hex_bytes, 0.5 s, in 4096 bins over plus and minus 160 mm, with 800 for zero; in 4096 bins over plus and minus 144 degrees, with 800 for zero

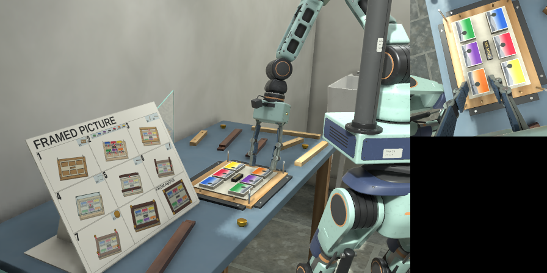R 185 465 1287, -15 95 -27, -87 1 50, 54. Base. Camera 516, 1 29 96, 100 -2 0

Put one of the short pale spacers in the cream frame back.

3B589247B7F77B083BB4C800800800
